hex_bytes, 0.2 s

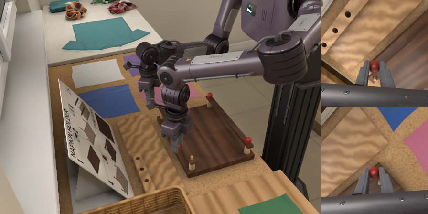R -76 704 1030, 0 100 0, 30 0 95, 19. L 18 706 763, 0 100 0, 52 0 85, 19. Base. Camera 814, -3 58 81, 100 5 0

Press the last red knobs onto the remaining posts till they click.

70B84881D7F57EE7D3FFF6EA81F8158088096BCFF9800800800
